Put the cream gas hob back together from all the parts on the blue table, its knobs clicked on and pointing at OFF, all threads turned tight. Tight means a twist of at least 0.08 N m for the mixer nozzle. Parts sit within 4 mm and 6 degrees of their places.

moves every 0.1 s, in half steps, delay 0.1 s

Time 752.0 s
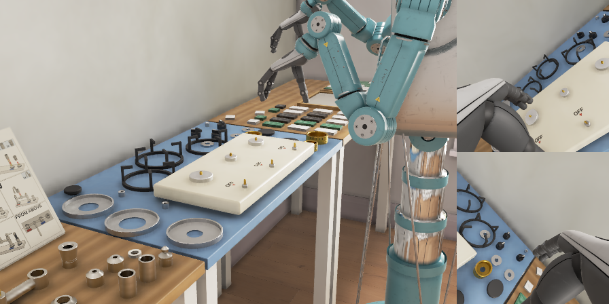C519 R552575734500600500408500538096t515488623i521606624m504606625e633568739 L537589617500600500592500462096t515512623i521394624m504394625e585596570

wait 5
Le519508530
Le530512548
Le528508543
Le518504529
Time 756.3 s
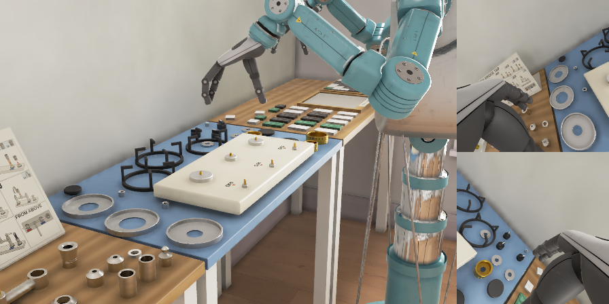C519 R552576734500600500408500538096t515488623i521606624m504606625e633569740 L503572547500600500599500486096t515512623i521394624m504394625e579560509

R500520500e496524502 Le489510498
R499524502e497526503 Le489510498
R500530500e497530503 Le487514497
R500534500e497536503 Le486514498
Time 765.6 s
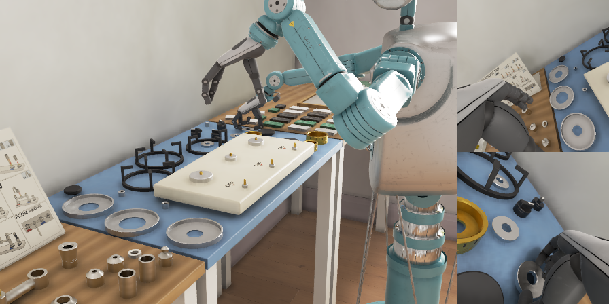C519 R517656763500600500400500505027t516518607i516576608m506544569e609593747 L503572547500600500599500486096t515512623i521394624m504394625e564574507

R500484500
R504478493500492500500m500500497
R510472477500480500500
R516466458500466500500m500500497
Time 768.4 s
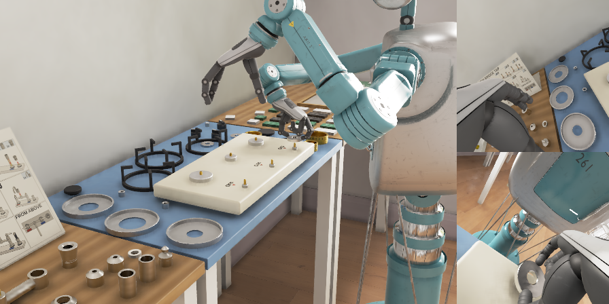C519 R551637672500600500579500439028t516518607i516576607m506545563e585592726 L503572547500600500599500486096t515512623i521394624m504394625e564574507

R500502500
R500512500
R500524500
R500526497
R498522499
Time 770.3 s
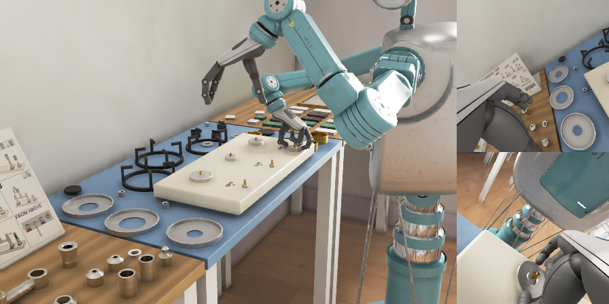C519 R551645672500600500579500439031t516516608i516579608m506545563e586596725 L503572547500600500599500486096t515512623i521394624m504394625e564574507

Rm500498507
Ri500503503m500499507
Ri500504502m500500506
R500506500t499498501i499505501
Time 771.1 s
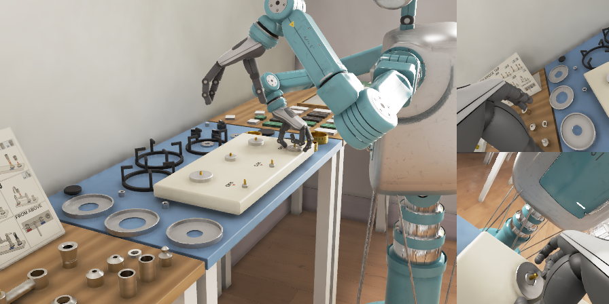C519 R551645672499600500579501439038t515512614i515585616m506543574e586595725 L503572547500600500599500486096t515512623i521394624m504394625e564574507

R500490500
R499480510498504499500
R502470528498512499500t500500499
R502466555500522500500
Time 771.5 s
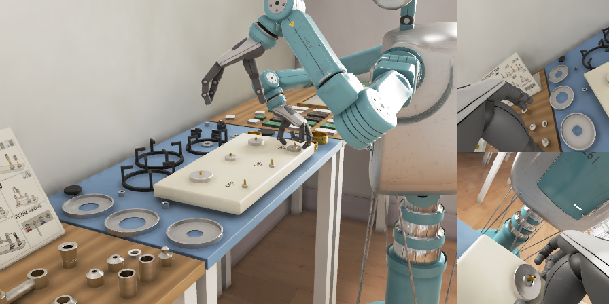C519 R551642673500600500578500437040t515509615i515584616m506543574e586595725 L502572547500600500599500486096t515512623i521394624m504394625e564574507

R504468581500534500500t500501500
R504474602500544500500e560480574
R507482617501550498500e572480576
R507486626501554498500e578482568
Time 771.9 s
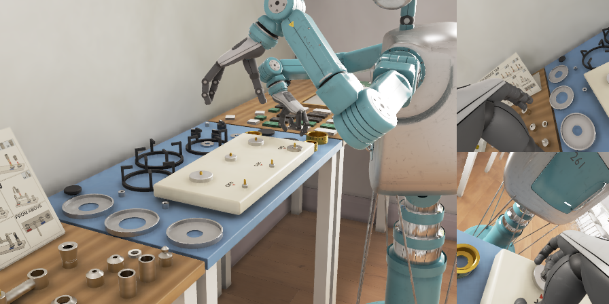C519 R552636691500600500559500419039t515510615i515584616m506543574e595591738 L503572547500600500599500486096t515512623i521394624m504394625e564574507

R507488628498556499500e579484558
R507490628500554500500e577482549
R507494628500554500500e569484539
R506500627500556500500e563486531
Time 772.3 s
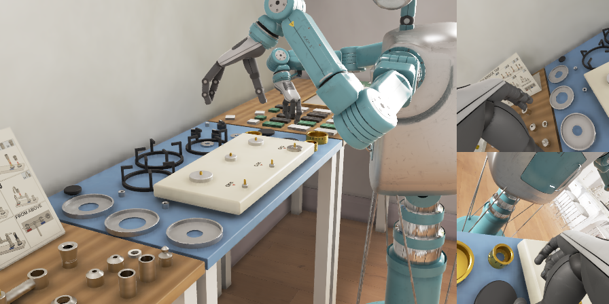C519 R554633722500600500517500402039t515510615i515584616m506543574e615587752 L503572547500600500599500486096t515512623i521394624m504394625e564574507

R506506627500556500500e554488523
R507510620502550501500
R506512606503544500500
R504512586501536498500
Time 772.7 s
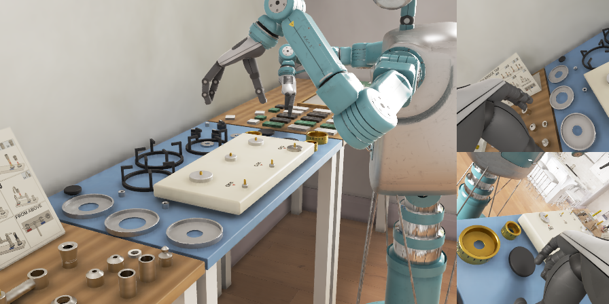C519 R555634744500600499484499401039t515510615i515584616m506543574e623585756 L503572547500600500599500486096t515512623i521394624m504394625e564574507

R503510564500528500500
R503506540502518501500
R501502517
hold
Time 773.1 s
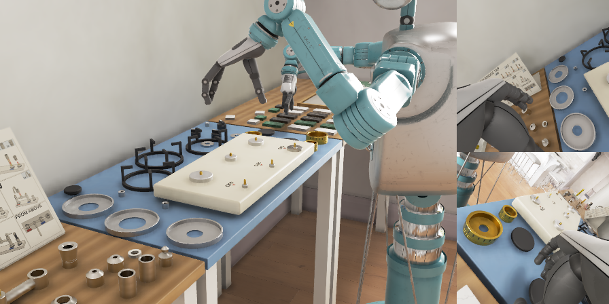C519 R556636756500600500467500406039t515510615i515584616m506543574e626585757 L503572547500600500599500486096t515512623i521394624m504394625e564574507

hold
hold
hold
B501498504
B503492516
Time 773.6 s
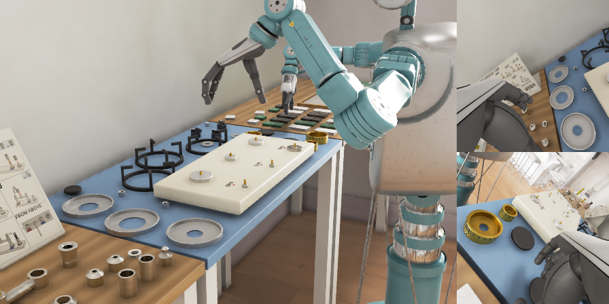C519 R555636756500600500467500406039t515510615i515584616m506543574e626585757 L503572547500600500599500486096t515512623i521394624m504394625e564574507

B507483532
B511475547
B514470559
B516467566
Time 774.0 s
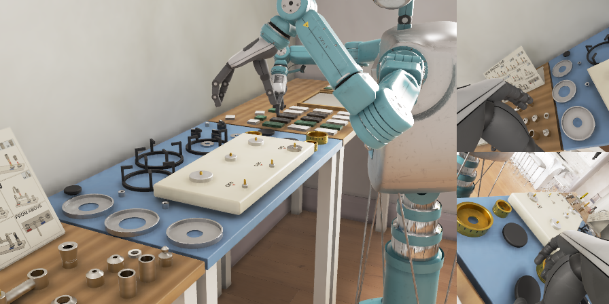C519 R541636755500600500478500403039t515510615i515584616m506543574e607585764 L512572541500600500600500497096t515512623i521394624m504394625e580574509

B516466567
B515468563
B513473555
B510479543
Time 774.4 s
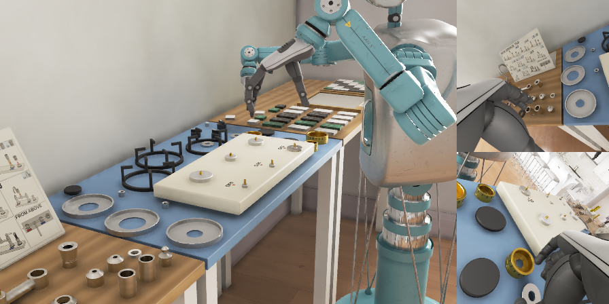C519 R518636750500600500495500400039t515510615i515584616m506543574e585585770 L527572534500600500599500515096t515512623i521394624m504394625e597574513

B506486528
B503494511
hold
hold
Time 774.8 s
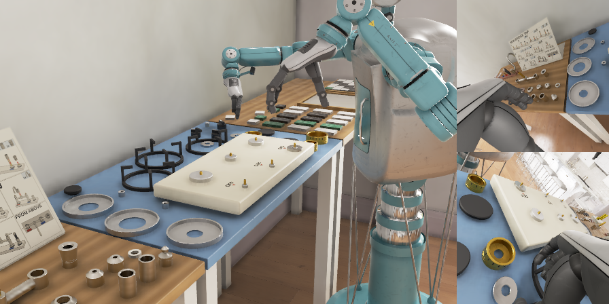C519 R506636745500600500505500400039t515510615i515584616m506543574e571585772 L535572532500600500597500524096t515512623i521394624m504394625e607574517

hold
hold
hold
hold
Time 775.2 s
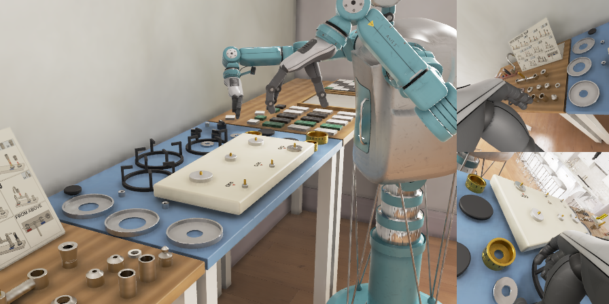C519 R506636745500600500504500400039t515510615i515584616m506543574e571585772 L535572531500600500597500523096t515512623i521394624m504394625e606574517

R498516496
R497534495
R497554495500502500500
R498564499
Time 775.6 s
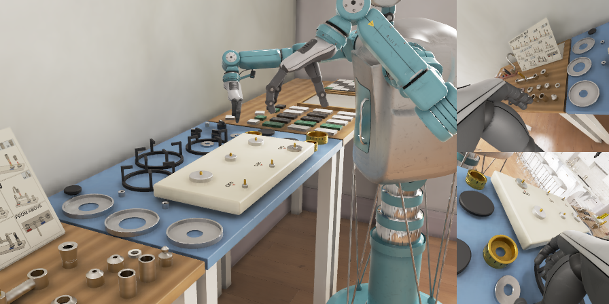C519 R506641745500600500504500400039t515510615i515584616m506543574e571586771 L535572531500600500597500523096t515512623i521394624m504394625e606574517

R500560500
R500548500
R500536500
R500528500
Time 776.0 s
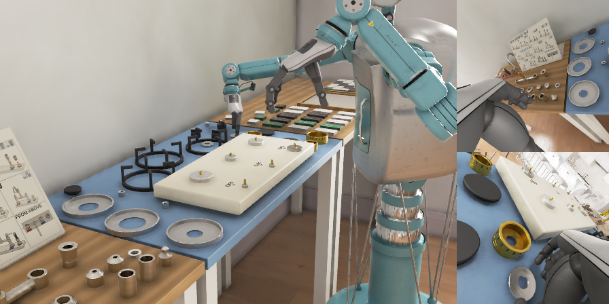C519 R506652745500600500503500400039t515510615i515584616m506543574e570591769 L535572531500600500597500523096t515512623i521394624m504394625e606574517

R500520500
R500516500
R500508500
hold
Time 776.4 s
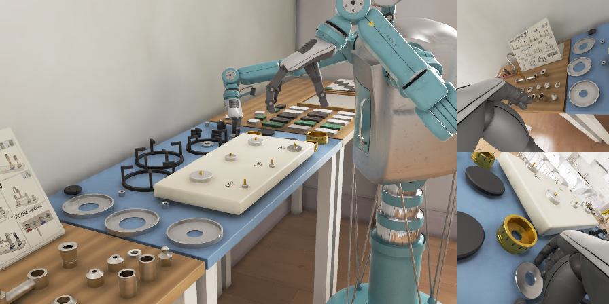C519 R506656745500600500503500400039t515510615i515584616m506543574e570593767 L535572531500600500597500523096t515512623i521394624m504394625e606574517

hold
R500506500t500502496i500497496
R500510500t501505493i501495493
R501510498t501505493i501495493
Rt501505496i501496496
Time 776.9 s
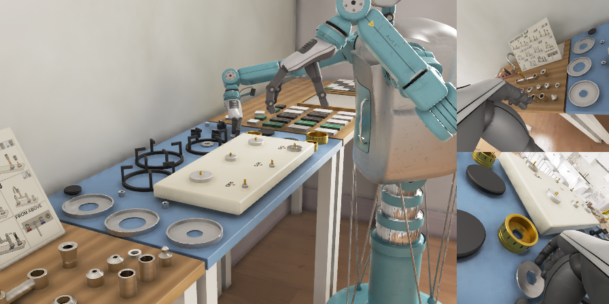C519 R506657745500600500503500400034t515512611i515580612m506543574e570594767 L535572531500600500597500523096t515512623i521394624m504394625e606574517

Rt501505498i501496498
R500500500t501505499i501496499
Rt500501500i500499500
Rt500502499i500497499m500500498
R500498500t499503499m500500497
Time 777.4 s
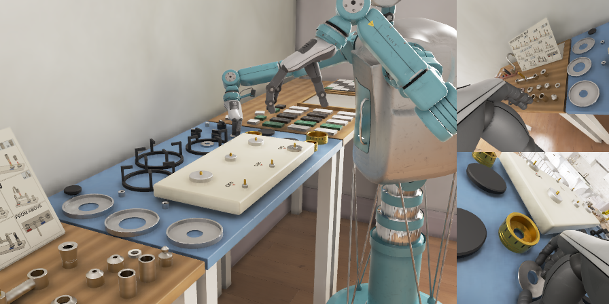C519 R506658744500600500503500400027t516517607i516577608m506543574e570594767 L535572531500600500597500523096t515512623i521394624m504394625e606574517

R500496500t500504499i501496499m500500497
R500492500m500500497
R500488500i500495499m500500497
R500484500t500504499i500495499m500500497
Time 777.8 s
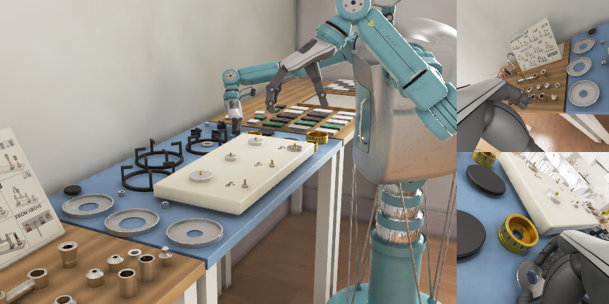C519 R506657744500600500503500400027t516518607i517576607m506543570e570594767 L535572531500600500597500523096t515512623i521394624m504394625e606574517

R500480500m500500497
R504470490
R505456476m500500497
R509442460e508474518
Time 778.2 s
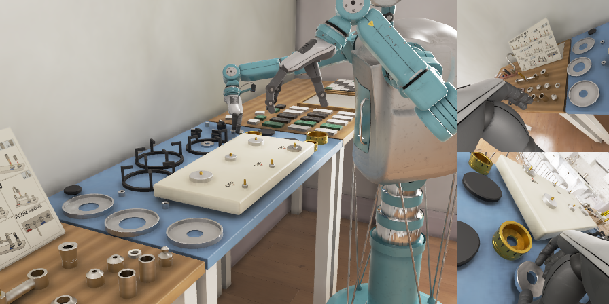C519 R506651743500600500503500400026t516518607i516576608m506544567e571592769 L535572531500600500597500523096t515512623i521394624m504394625e606574517

R511436448
R514448432m500501498
R519464418
R521476399
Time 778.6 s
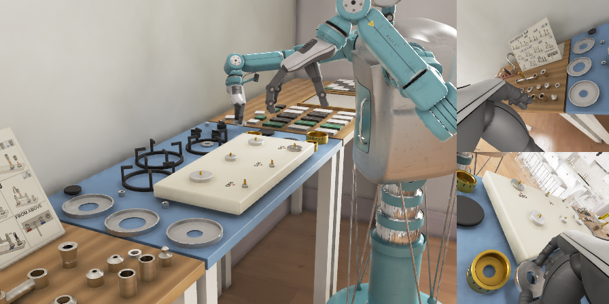C519 R509640731500600500503500400027t516518607i516576608m506544564e573588772 L535572531500600500597500523096t515512623i521394624m504394625e606574517

R525480386
R527484378
R527484375e470504474
R527486372e461504466
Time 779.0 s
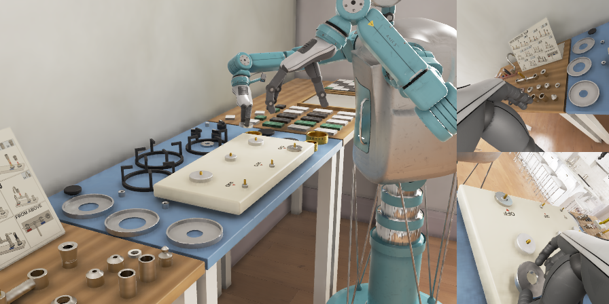C519 R515635703500600500503500400027t516518607i516576608m506545563e568589768 L535572531500600500597500523096t515512623i521394624m504394625e606574517

R527488375e457508458
R527494375e455514448
R527496375e452512439
R528498373
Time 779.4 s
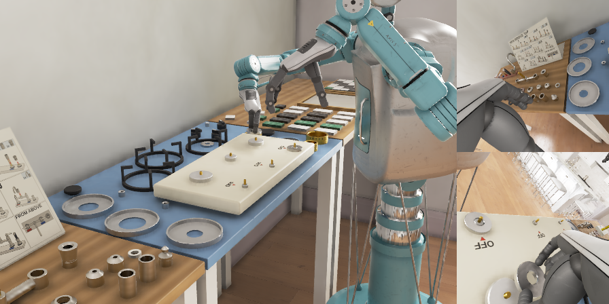C519 R520634680500600500503500400027t516518607i516576608m506545563e562590761 L535572531500600500597500524096t515512623i521394624m504394625e606574517

R527498375
R527498375
R526500379
R524508391
